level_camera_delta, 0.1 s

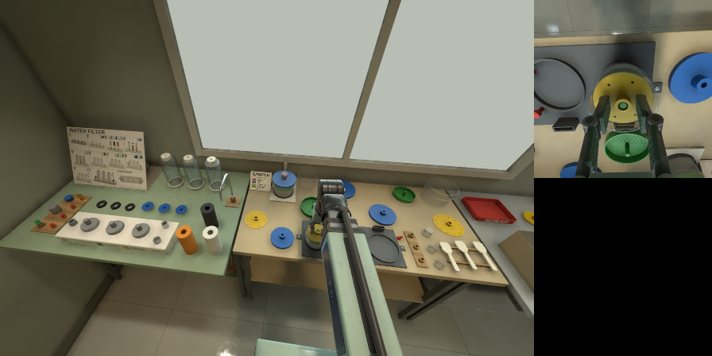R 203 715 476, 0 100 1, -99 0 13, 35. Base. Camera 801, 0 67 74, 100 0 0

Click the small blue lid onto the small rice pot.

R499494500 B500500500
